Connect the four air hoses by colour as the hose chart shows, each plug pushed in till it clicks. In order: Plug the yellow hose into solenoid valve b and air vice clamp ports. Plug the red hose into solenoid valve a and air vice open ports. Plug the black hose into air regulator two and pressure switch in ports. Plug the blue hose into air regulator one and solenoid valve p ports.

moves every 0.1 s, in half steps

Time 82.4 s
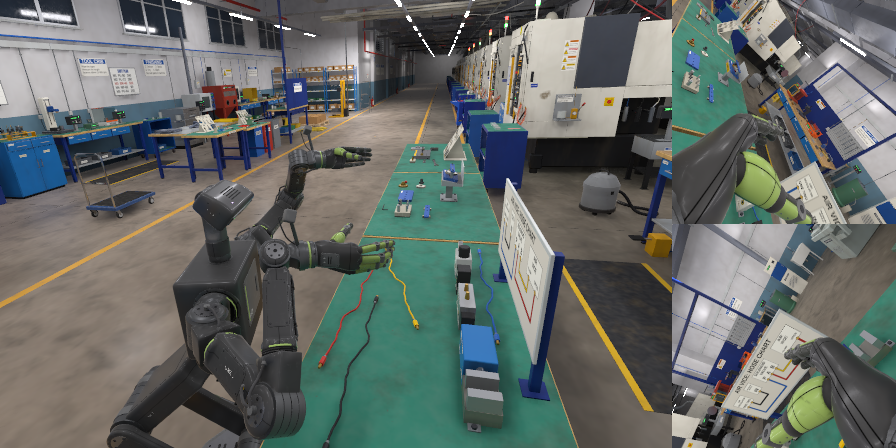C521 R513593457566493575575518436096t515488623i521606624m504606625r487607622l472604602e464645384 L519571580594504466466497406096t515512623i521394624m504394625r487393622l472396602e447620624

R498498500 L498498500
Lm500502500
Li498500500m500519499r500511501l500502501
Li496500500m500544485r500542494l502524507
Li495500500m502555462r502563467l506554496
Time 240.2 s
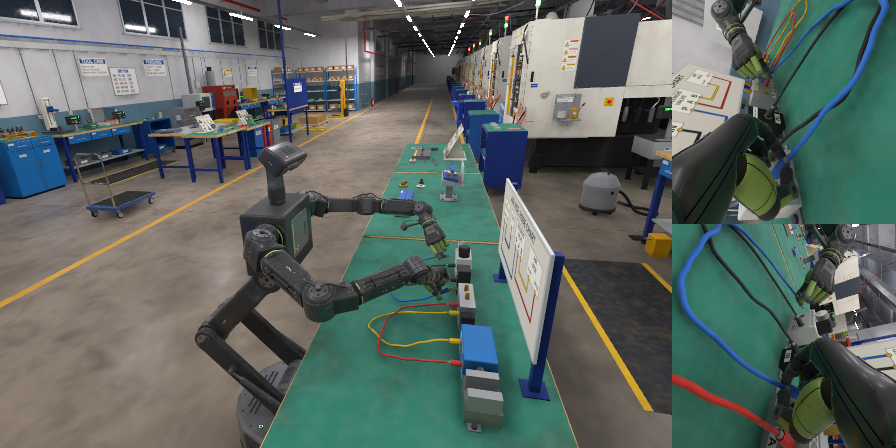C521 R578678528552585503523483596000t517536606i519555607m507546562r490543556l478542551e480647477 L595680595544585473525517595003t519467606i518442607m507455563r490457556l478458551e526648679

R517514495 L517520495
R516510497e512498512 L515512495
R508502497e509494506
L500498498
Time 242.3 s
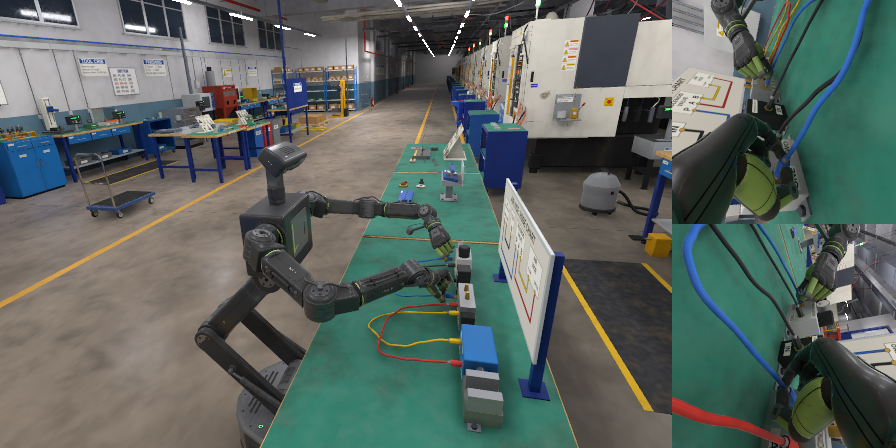C521 R582682529559581496530483594000t518536607i519554607m507546562r490543556l478542551e481648477 L602682594551581470529517594004t519467606i518442607m507455563r490457556l478458551e527651675

Lt499488494
R502494498t501517490i503486491m500499501 L502496500t500486493i503514492
R504494497t502522486i504482487 L504496499t501481489i504518488
R508494497t502522485 L508496499t501480488i504519487
R511492496t502522485i504481486 L512496498t500479488i504520487
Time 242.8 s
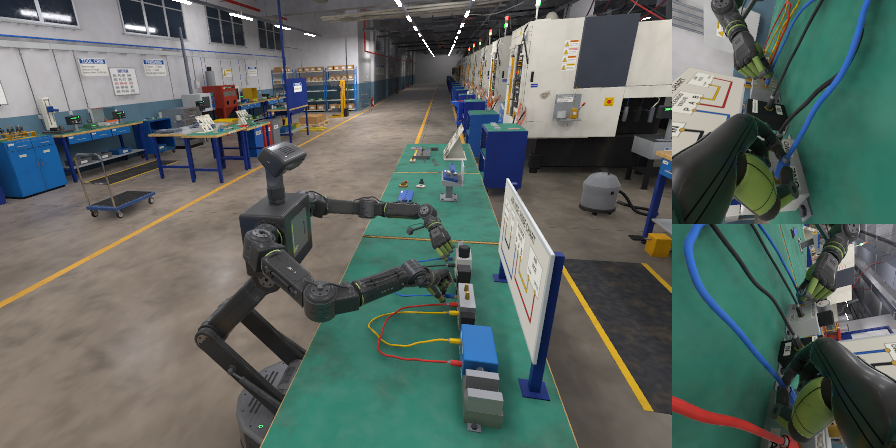C521 R582682529559581496530483594000t518536607i519554607m507545563r490543556l478542551e481648478 L602682594550581470529517594003t519467606i519442607m507455563r490457556l478458551e528651674

R513492494i504481487 L514496497t500479488
hold
Lt500479487
hold
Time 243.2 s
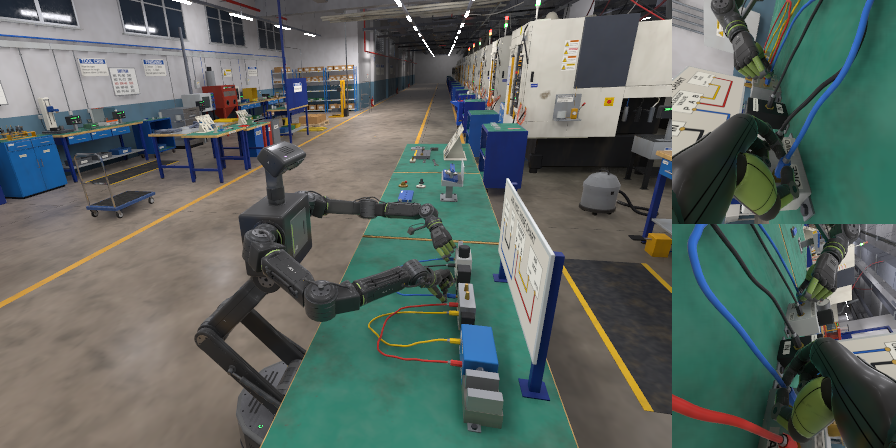C521 R583682529559581496530483594000t519536606i519554607m507545563r490543556l478542551e482649478 L603682593550581470529516594003t519467607i519442607m507455563r490457556l478458551e528651673

hold
R508494497500500498500t502520487i504483489l500500501 Lt500488494i502512494
R506494497500498498500t501512493i502492494m500499504r500500503l500500502 Lt500499500i500501500
R504492497500496498500t499500499i499504500m500498508r501497505l501497505 L502498500t499502500i499498500
R502494500500494498500t498494502i498509501m500500507r500498508l501497507 Lt499504501i498496500
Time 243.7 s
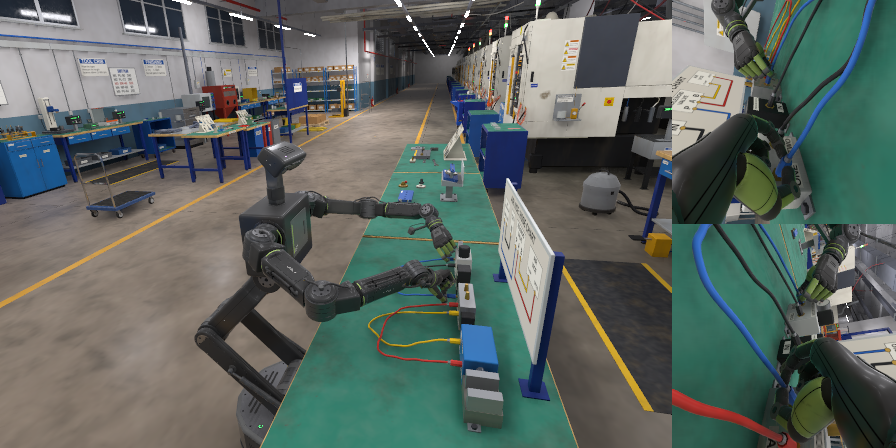C521 R584682529559581497528483594000t520536606i522555607m507543567r490542559l478541553e482649478 L603682593551581470529517594005t520468607i520441608m507455563r490457556l478458551e528651673

R499496504502494500500t497493502i495510501m500500506 L494500501500498502500i499497500
R497494505502496502500t498493502i497509502m500500504r500500504l501500504 L488500502t500502500
R493498507501496504500t499496499i499503501r500500502 L482500503500496502500t499499499i499498500m500501504r500501502l500501501
R491496508501496504500t500500498i500499500 L478498504501496504500m500502507r500502506l501502505
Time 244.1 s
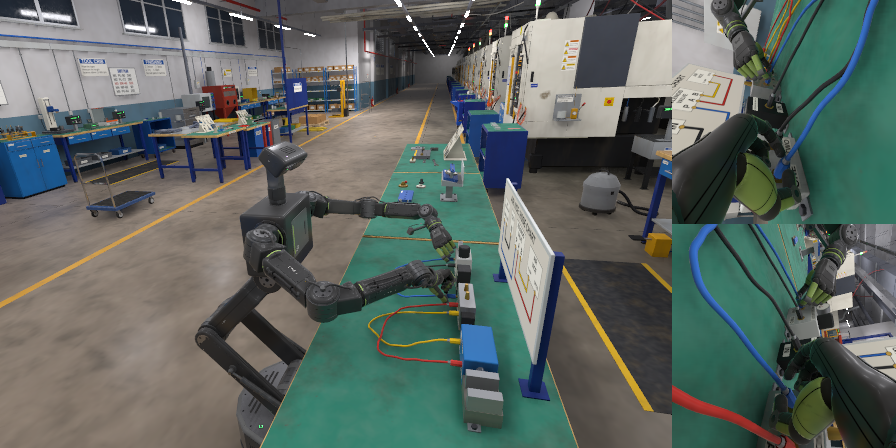C521 R584682530558581500525483595010t517529608i517565608m507543573r490541565l479539559e482649479 L602683594550582471527517595009t519471607i519438607m507455564r490457556l478458551e528651675

R491496506t500502499 L480498504501498504500t498499499i499499500m500502507r500501504l500501503
R492498503500498502500 L486498503500498502500m499500506r500503504l501502505
L492498501500498502500m499499504r500502504l500500503e499494504
Rt501502500 Lm500499503e502492500
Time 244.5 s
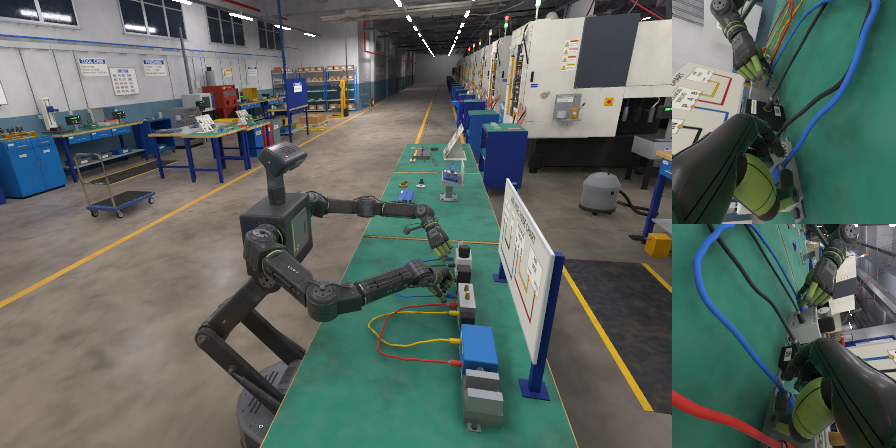C521 R582681531557582501524483596008t517530607i518563608m507543574r490541566l479539560e482649479 L599683594549583473525517595008t518470606i518437607m506457572r490461562l478460557e527650677

Rt501502499 Ll500500502
Lr500500502
Rt501500499i501495500 Lt500495500i500505500m500500501r500499502l501501502
R498496500t500499500
